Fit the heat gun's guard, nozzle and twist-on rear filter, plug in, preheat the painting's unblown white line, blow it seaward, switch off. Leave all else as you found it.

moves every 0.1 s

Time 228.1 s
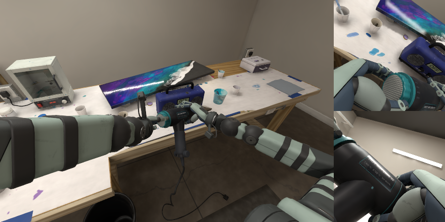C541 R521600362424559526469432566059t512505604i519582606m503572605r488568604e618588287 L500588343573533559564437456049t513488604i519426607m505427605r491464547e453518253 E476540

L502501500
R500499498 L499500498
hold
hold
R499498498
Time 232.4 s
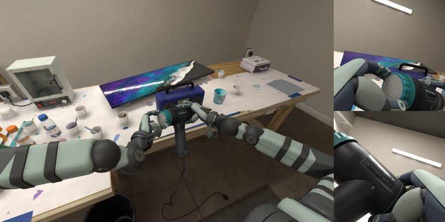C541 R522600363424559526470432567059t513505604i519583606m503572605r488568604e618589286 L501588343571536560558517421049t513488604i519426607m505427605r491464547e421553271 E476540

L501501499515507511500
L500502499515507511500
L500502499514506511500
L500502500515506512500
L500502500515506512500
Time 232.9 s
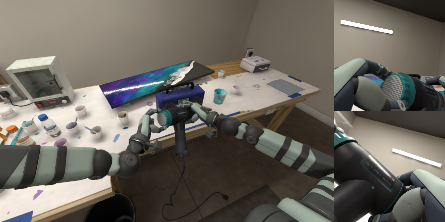C541 R522600363424559526470432567059t512505604i519583606m503572605r488568604e618589286 L501589344571535561542548423049t513489604i519426607m505427605r491464547e429543270 E476540

L500502499515506511500
L500502499515506511500
L499502500515506511500
L500501500515507512500e510509507
L500501499515506511500e498514507
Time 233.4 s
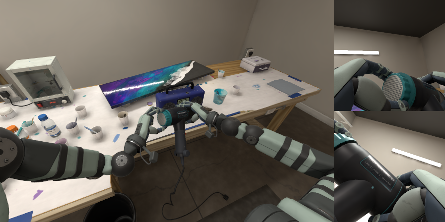C541 R522600363424559526470432567059t512505604i518583606m503572605r488568604e618589286 L501589344571535562521573435049t513489604i519427607m505428605r491464547e441544274 E476540

L499501498516506511500e491516506
L499501499516506511500e489514504
L500501499515506512500e488512502
L501500499515506512500e488510501
L500500499515506511500e489511501
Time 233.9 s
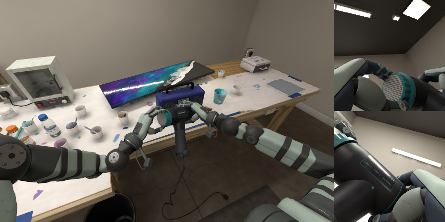C541 R522600363424559526470432567059t512505604i519583606m503572605r488568604e618589286 L501589344570534563497589455049t514489604i519427607m505428605r491464547e436553277 E476540

L500501500515507511500e489509500
L500500500515507511500e489508499
L500500500515506512500e491506499
L500500499516506512500e492506499
L500500499516506511500e493505499
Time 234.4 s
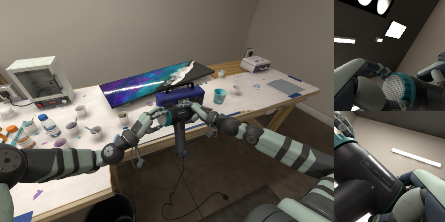C541 R522600363424559526470432567059t513505604i518583606m503572605r488568604e618589286 L500589344570533563474594480049t514489604i519427607m505428605r491464547e430558277 E476540

L500500500515506511500t499473494i501503501m499519496e493505499
L500499500515506511500e493504498
L500500500515507512500e494503498
L501500500515507511500e496504499
L500499500515506511500e496502499
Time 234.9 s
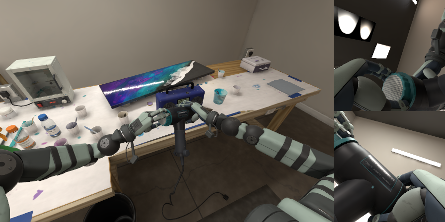C541 R522600363424559526470432567059t513505604i518583606m503572605r488568604e618589286 L500589344571531563454588508049t514489604i520426608m504428605r491464547e427562276 E476540

L500499499515506511500e497503500
L501499499515506512500e498501500
L501500500515506512500
L500499500515506511500
L500499500514506510500t497473494i499505500m501520496
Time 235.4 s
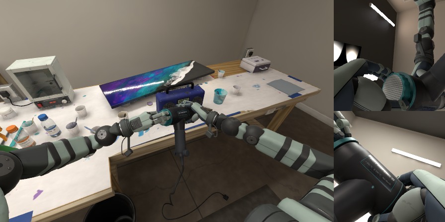C541 R522600363424559526470432567059t513505604i518583606m503572605r488568604e618589286 L500589344571530564439572534049t515489604i520426608m504428605r491464547e426562276 E476540

L501499500512505509500
L501499499510504508500
L501500499510504507500e503499501
L501500499510504507500e499501500
L500500499510504507500
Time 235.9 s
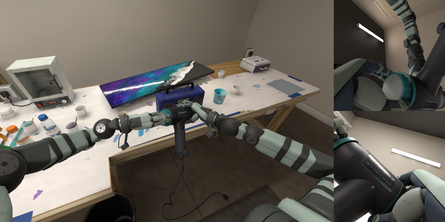C541 R522600363424559527471432567059t513505604i518583606m503572605r488568604e618589286 L500589344571529563433555550049t516488604i520426608m504428605r491464547e427562277 E476540

L500499499508503506500t495474494m501520495
hold
Lt491474493
L501500499
hold
